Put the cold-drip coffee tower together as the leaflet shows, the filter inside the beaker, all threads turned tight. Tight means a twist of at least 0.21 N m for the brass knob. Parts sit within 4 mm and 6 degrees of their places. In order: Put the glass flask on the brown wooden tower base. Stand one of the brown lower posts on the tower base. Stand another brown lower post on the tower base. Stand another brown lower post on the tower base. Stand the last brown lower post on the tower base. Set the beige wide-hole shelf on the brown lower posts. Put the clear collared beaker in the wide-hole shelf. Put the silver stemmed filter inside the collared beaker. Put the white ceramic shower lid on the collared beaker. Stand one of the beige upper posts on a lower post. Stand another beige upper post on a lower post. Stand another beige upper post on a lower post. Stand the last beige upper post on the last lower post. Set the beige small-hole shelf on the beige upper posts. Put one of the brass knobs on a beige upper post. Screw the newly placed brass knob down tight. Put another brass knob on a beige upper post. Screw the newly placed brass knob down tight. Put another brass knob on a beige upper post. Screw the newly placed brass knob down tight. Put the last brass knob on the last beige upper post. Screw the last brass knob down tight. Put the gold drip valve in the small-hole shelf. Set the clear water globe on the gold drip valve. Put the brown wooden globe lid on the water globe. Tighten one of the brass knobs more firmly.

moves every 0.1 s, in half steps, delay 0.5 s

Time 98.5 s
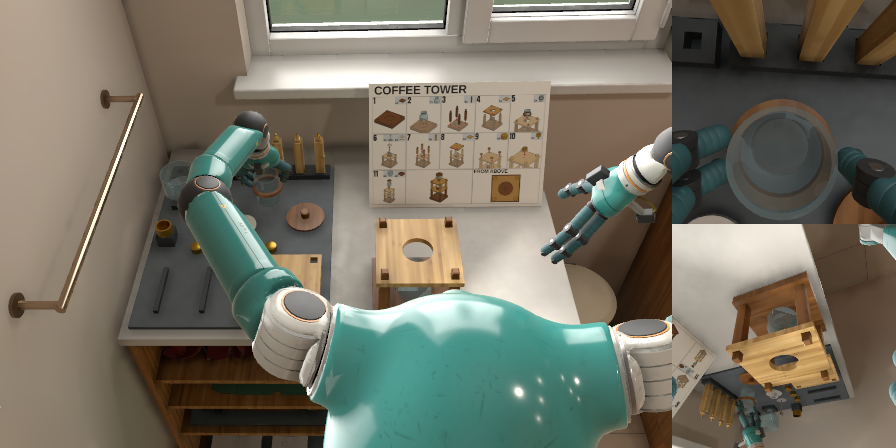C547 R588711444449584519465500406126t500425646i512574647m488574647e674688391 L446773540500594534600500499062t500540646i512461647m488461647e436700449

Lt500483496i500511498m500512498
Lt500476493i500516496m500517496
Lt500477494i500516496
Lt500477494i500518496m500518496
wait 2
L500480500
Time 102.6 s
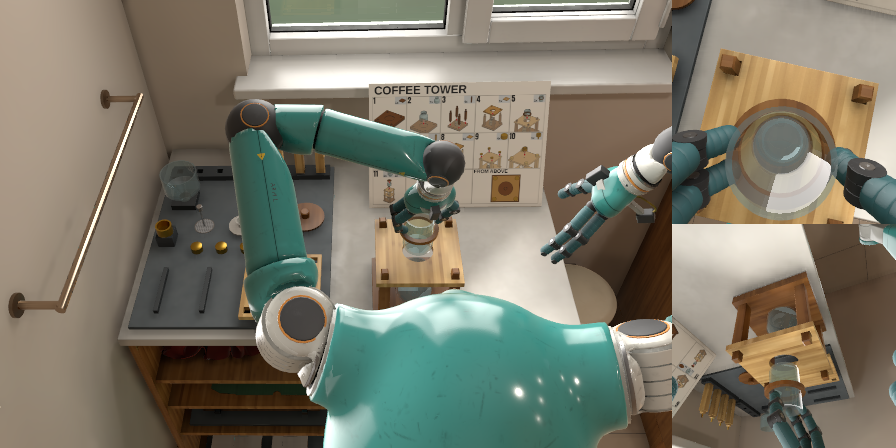C547 R588711444449584519465500406126t500425646i512574647m488574647e674688390 L531732466494594535599501516051t500534645i512466647m488466646e462664453

L500502500
hold
L500500500
L500502500
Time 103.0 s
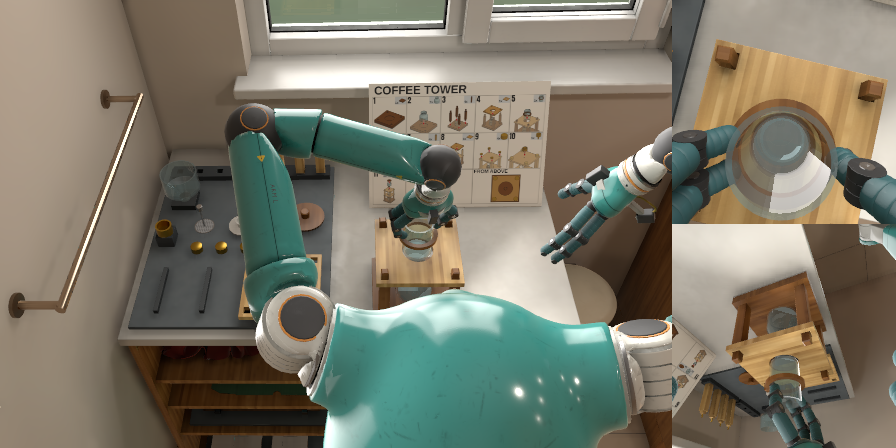C547 R588711444449584519465500406126t500425646i512574647m488574647e674688390 L531736466495595532599499517051t500534645i512466647m488466646e461666454

L500514500
L501528498
L500534500
L500532500
L500528500
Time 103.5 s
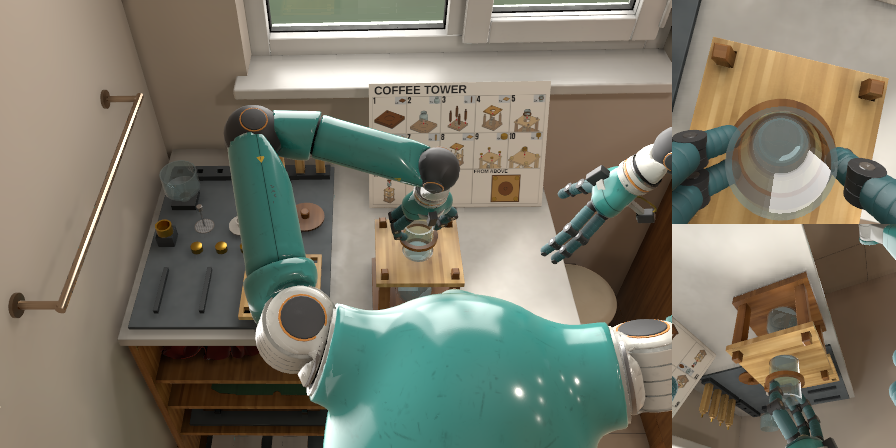C547 R588711444449584519465500406126t500425646i512574647m488574647e674688390 L531737466496594533599499516051t500534645i512466647m488466646e461667454

L500520500
L500510500
hold
hold
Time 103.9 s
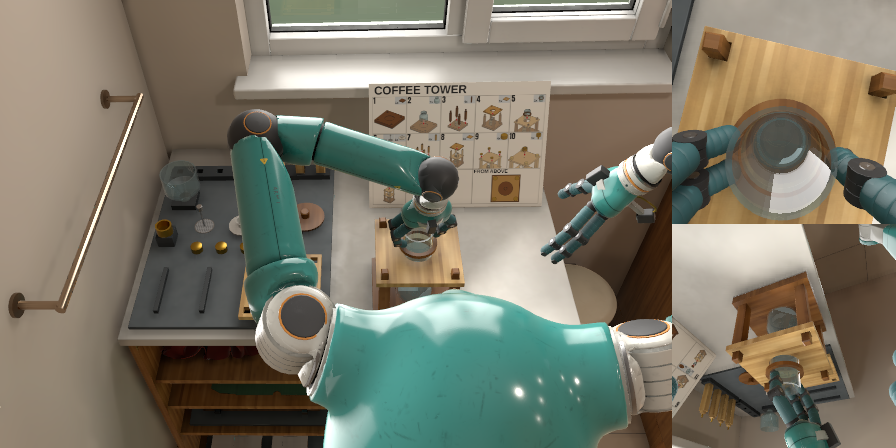C547 R588711444449584519465500406126t500425646i512574647m488574647e674688390 L531743466496595532599499516051t500534645i512466647m488466646e461670455

Lt500483496i500514497m500514497
L500500500t500494499i500505499m500505499
Lt500501500i500499500m500499500
Lt500502500i500498500m500498500
Lt500503500i500497500m500497500
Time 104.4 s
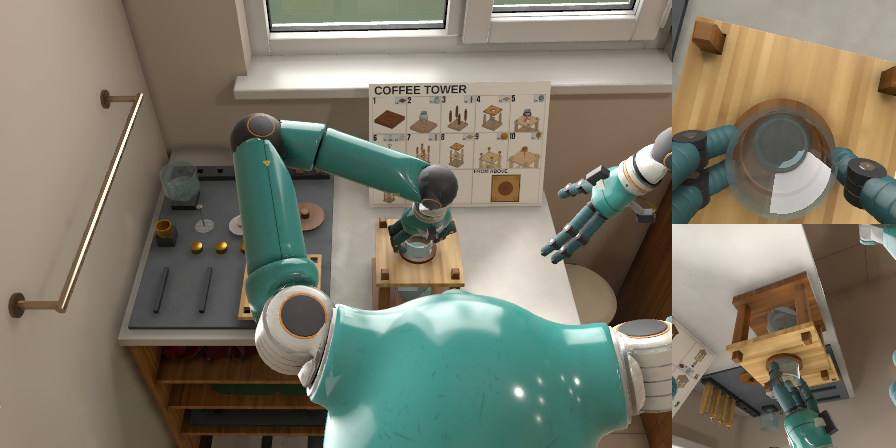C547 R588711444449584519465500406126t500425646i512574647m488574647e674688390 L531747466496594533599499516051t500534645i512466646m488466646e462673456

Lt500504500i500496500m500496500
Lt500507500i500493500m500493500
hold
Li500496500
L500496500
L500480493
L497462489499500502500
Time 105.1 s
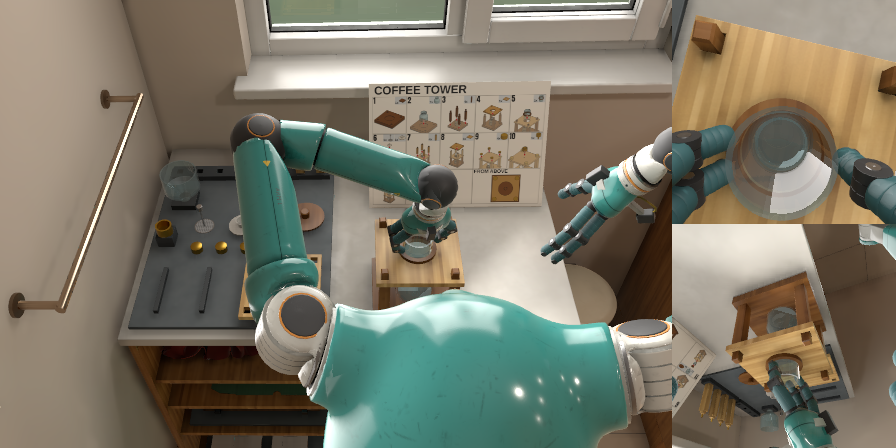C547 R588711444449584519465500406126t500425646i512574647m488574647e674688390 L531747466496594532599499516060t500539645i512462646m488462646e462673456

L481460501497502501500
L459468518493504500500t500495500i500504500m500505500
L439480533491504499500t500487500i500512500m500512500e429490475
L425486544491504499500i500512500m500512500
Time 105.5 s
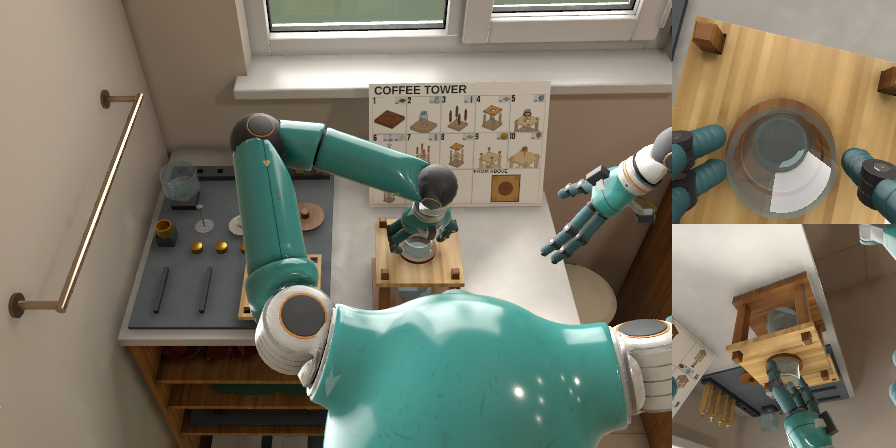C547 R588711444449584519465500406126t500425646i512574647m488574647e674688390 L531746466496595532599499516070t500544645i512457646m488457646e462673456

L416490553493504500500t500488500i500512500m500512500
L411494557493504500500t500489500i500512500m500512500
L408500557495504501500t500499500i500501500m500501500
L405506558496504500500t500494499i500505499m500504499
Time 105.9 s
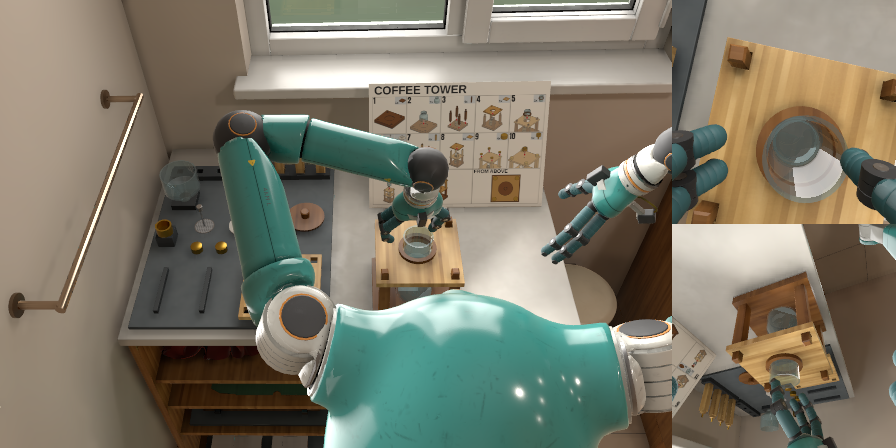C547 R589711444449584519465500406126t500425646i512574647m488574647e674688390 L525738467496596529599500515066t500542645i512459646m488459646e456669453

L406510556494504499500t500497500i500503500m500503500
L406514554493504500500i500505500e455508466
L407518552495504501500t500497501i500504501m500504501
L407520552496504500500t500497500i500502500m500502500
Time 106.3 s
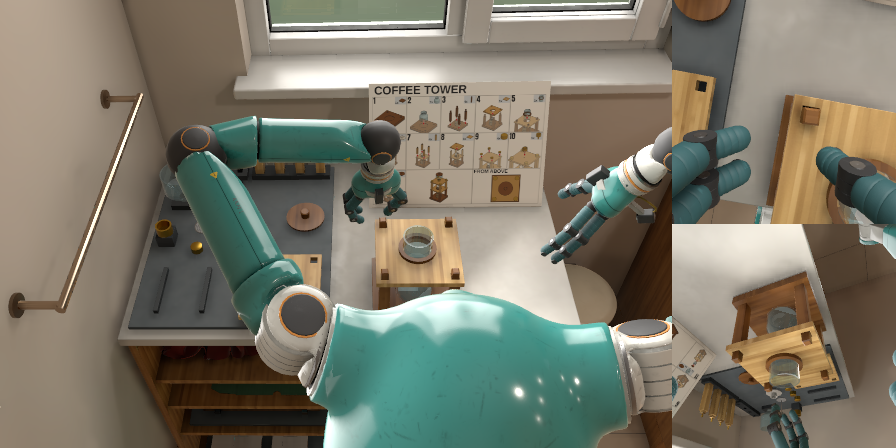C547 R588711444449584519465500406126t500425646i512574647m488574647e674688390 L506737478497597524599500512036t500527645i512474647m488474646e439670446

L404524548496504500500t500488497i500509498m500508498
L404528545496504500500t500499500i500501500m500501500
L404530545497504501500t500502501
L404530541497504501500m500498501
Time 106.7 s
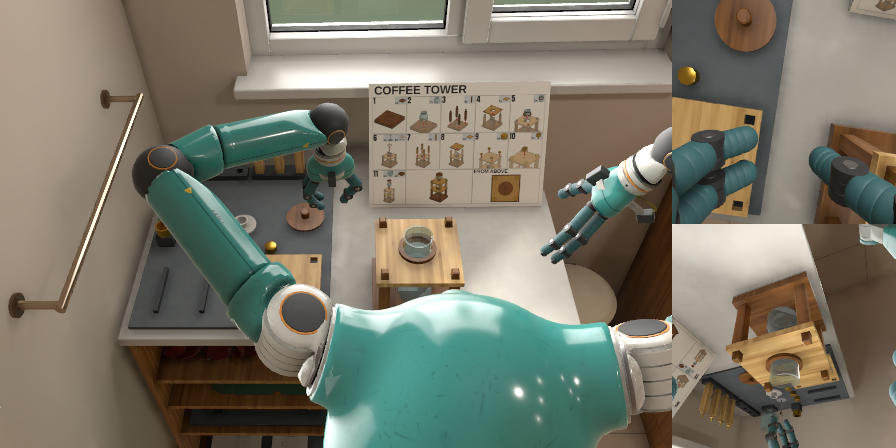C547 R588711444449584519465500406126t500425646i512574647m488574647e674688390 L485739490498598519600500509030t500524645i512477646m488476646e426673438

L402528540497504501500e491512492
L403526538497504501500
L401524539497502501500
L402526537497502501500
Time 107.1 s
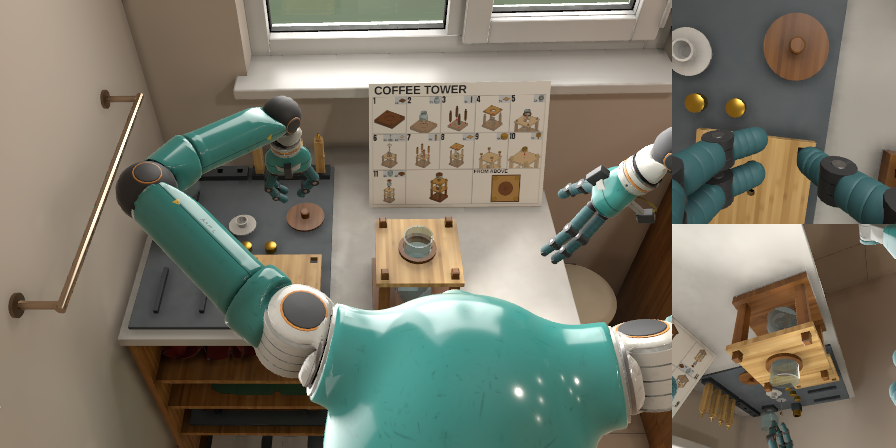C547 R588711444449584519465500406126t500425646i512574647m488574647e674688390 L464745500499599515600500506019t500518644i512481646m488481646e420676433

L399522538
L402522537500502500500
L411522533500502500500
L420522529499504502500
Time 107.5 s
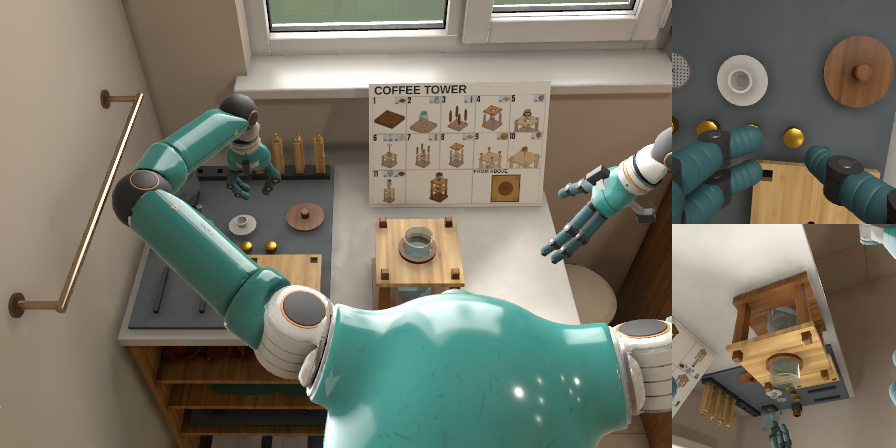C547 R588711444449584519465500406126t500425646i512574647m488574647e674688390 L443751508500599512600500503025t500521646i512479647m488479646e418680431

L437522524
L458522517
L478514510
L492504502
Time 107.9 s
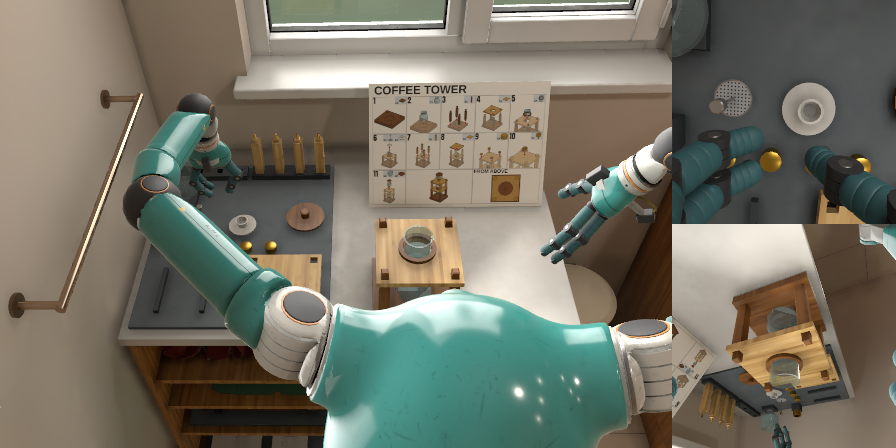C547 R588711444449584519465500406126t500425646i512574647m488574647e674688390 L421756515501599511600499501025t500522646i512479647m488479646e420686435

hold
hold
L500518496500502500500
L500536493t500499500
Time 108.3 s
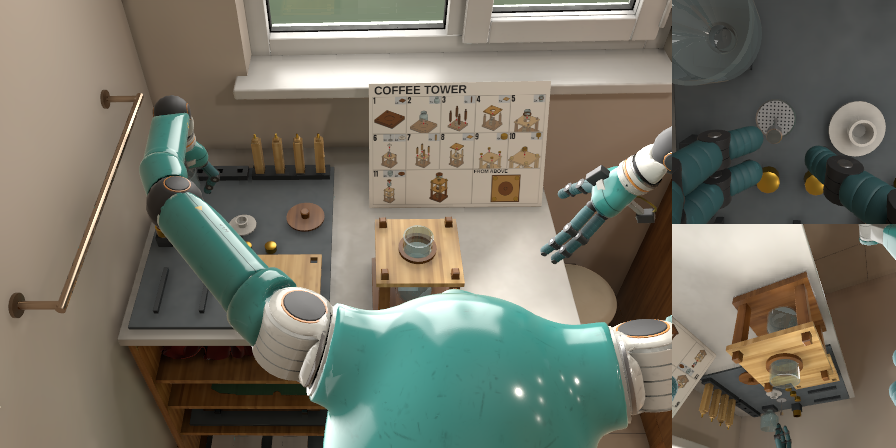C547 R588711444449584519465500406126t500425646i512574647m488574647e674688390 L409761520500600510600500500025t500522646i512479647m488479646e426693441

L498544492t500496498i500503499m500502499
L499544495t500499500i500502500m500502500
L501540498i500501500
L502534501
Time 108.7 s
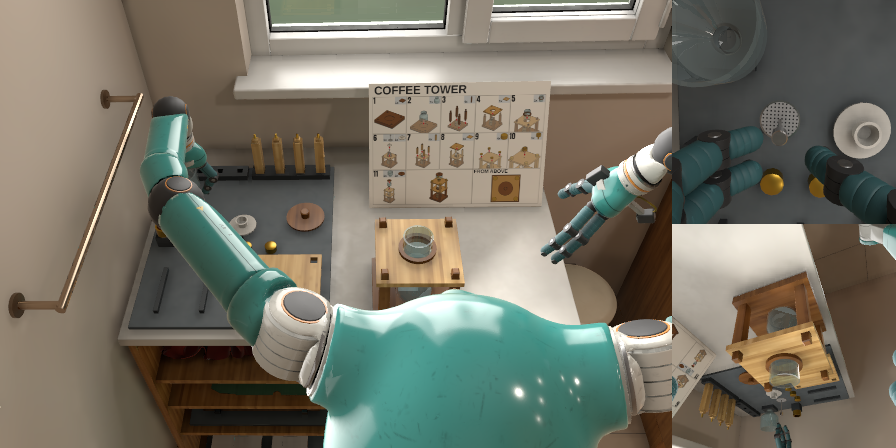C547 R588711444449584519465500406126t500425646i512574647m488574647e674688390 L408761520500599510600500500025t500522646i512479647m488479646e426693442

L500518500
L498506499
hold
Lt500495500i500504500m500504500
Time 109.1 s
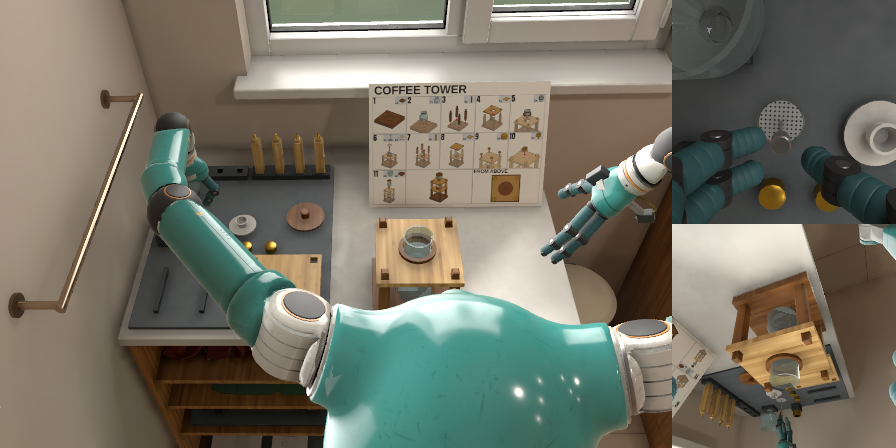C547 R588711444449584519465500406126t500425646i512574647m488574647e674688390 L408770518500599510600500499022t500520645i512481646m488481646e425697441

Li500505500
Lt500494500m500505500
Lt500494500i500505500m500505500
Lt500495500i500505500m500505500
Lt500495500i500505500m500505500
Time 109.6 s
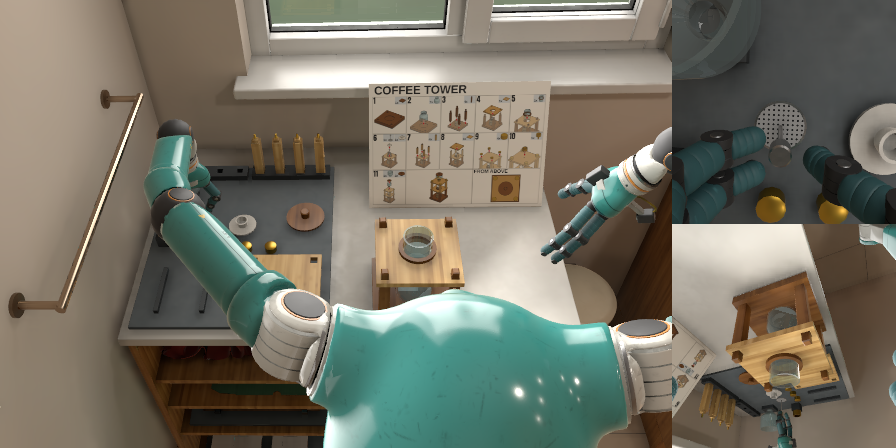C547 R588711444449584519465500406126t500425646i512574647m488574647e674688390 L408774518500599510600500499022t500520646i512481646m488481646e426700441

Lt500499500i500500499m500505500
Li500500499m500505500
Lm500505500
Lt500497499i500502500m500500499
